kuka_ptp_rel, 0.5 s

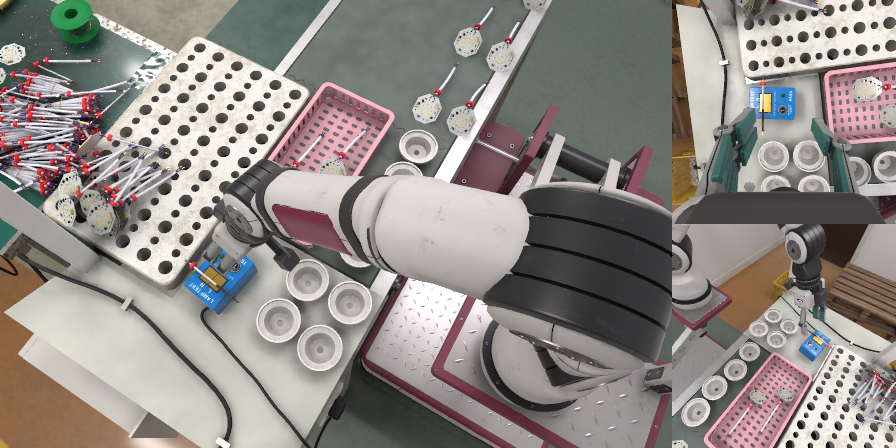R joints 41 20 -43 119 27 28 -5, 429 -491 917, 4 -34 -94, -99 11 -8, 70. Torso joints 301. Camera 589 -210 1660, -33 -20 -92, -51 86 0

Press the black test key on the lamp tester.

END
